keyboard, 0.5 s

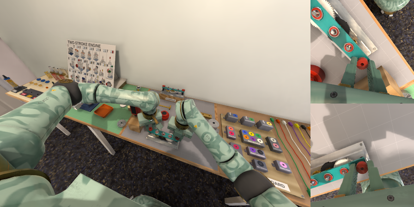R 115 501 255, -1 100 -2, 88 0 -47, 21. L -27 499 307, 0 100 0, -96 0 -29, 21. Base. Head 20 45. Camera 561, 0 71 71, 100 0 0

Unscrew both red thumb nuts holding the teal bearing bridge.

R> d1 f1 s1 e29 z15 L> e29 z15
